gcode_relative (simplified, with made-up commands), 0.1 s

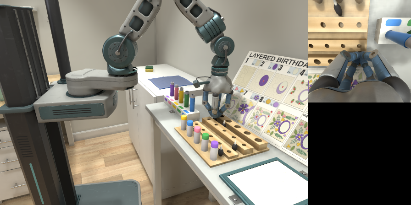R 572 -106 51, 0 0 -100, 52 86 0, 0, tips 0 -8 158, 9 0 158, 0 9 158, -8 0 158. Base. Camera 255 -813 406, 9 92 -38, 99 -11 -3

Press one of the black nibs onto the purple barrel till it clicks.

G91 G1 X-0.1 Y-0.3 Z0.8
